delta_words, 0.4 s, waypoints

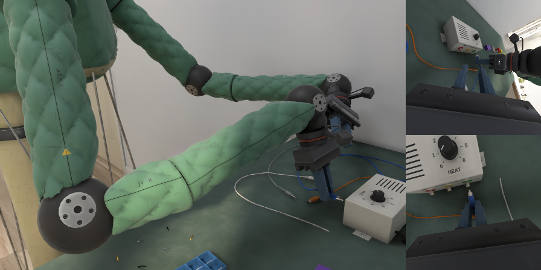R 255 414 636, 21 95 -24, -75 0 -66, 9. L 337 343 768, -21 41 -89, -78 -62 -11, 26. Camera 1252, -2 37 93, 100 6 0

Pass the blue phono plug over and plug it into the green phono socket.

R right 2 down 1 tipaway 0 close 9 L right 0
